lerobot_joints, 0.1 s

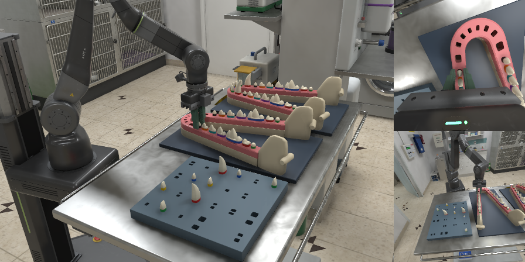R joints -33 30 95 0 55 55, 465 185 937, 0 0 -100, 37 93 0, 19. Torso joints 428. Base. Camera 907 -880 1494, -35 82 -45, 93 37 -5
{"j1.pos": -32.9, "j2.pos": 29.9, "j3.pos": 94.6, "j4.pos": 0.0, "j5.pos": 55.4, "j6.pos": 54.8, "grip.pos": 17, "t1.pos": 428.2, "forward.pos": 0.0, "left.pos": 0.0, "turn_left.pos": 0.0}

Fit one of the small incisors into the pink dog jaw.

{"j1.pos": -33.0, "j2.pos": 29.1, "j3.pos": 94.1, "j4.pos": 0.0, "j5.pos": 56.7, "j6.pos": 54.8, "grip.pos": 23, "t1.pos": 428.3, "forward.pos": 0.0, "left.pos": 0.0, "turn_left.pos": 0.0}
